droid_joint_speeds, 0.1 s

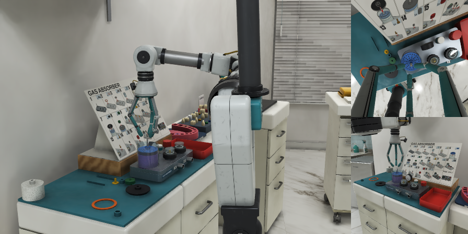R joints 49 96 -38 98 -85 97 -17, 391 -527 183, 0 1 -100, -92 -38 0, 30, tips 0 -21 199, 19 11 199, -18 11 199. Torso joints 324. Base. Camera -52 1100 665, 19 -95 -24, -98 -20 -1

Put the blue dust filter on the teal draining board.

[-0.05, 0.03, -0.08, 0.02, -0.02, -0.14, 0.01, 0.83, 0.000, 0.000, 0.000, 0.000, 0.000, 0.000, 0.000, 0.000, 0.000, 0.000, 0.000, 0.000, 0.00]
